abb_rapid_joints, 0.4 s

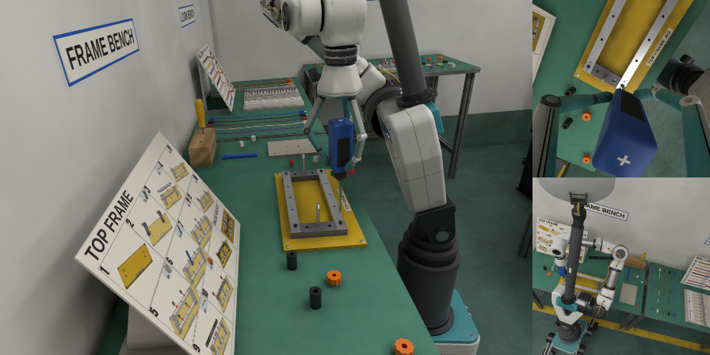R joints 153 4 -85 106 -45 86 96, 277 140 176, 0 0 -100, -99 -11 0, 39, tips 0 -21 198, 23 14 199, -25 15 199. Torso joints 129. Base. Camera 344 847 510, 11 -88 -46, -99 -9 -7
MoveAbsJ [153.1,4.0,-84.8,106.0,-45.4,85.6,95.5], vmax, fine, tool0;
g_MoveTo 39.0;
Set_thumb [0.0,-20.9,197.5];
Set_index [23.5,13.8,198.9];
Set_middle [-25.5,15.2,198.6];
Set_torso [129.5];
Set_base [0.0,0.0,0.0];

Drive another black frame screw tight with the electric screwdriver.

MoveAbsJ [153.1,3.3,-84.8,105.4,-45.4,85.3,95.6], vmax, fine, tool0;
g_MoveTo 24.0;
Set_thumb [-1.0,-17.7,196.4];
Set_index [-2.2,7.7,190.9];
Set_middle [3.5,9.2,189.6];
Set_base [0.0,-0.1,0.0];
